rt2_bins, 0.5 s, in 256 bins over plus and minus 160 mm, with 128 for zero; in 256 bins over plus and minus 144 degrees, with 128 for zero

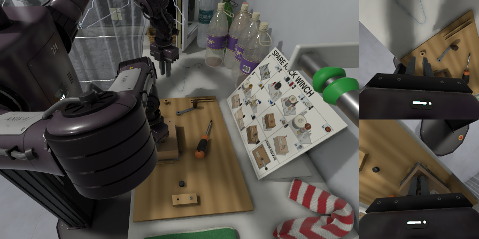R 357 -51 82, 0 0 -100, -72 70 0, 8. L 415 271 156, 0 0 -100, 76 -65 0, 19. Base. Camera 411 -460 626, 6 69 -72, 100 -9 0

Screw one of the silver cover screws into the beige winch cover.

0 128 127 128 128 128 119 203 128 128 128 128 128 128 212 128 128 128
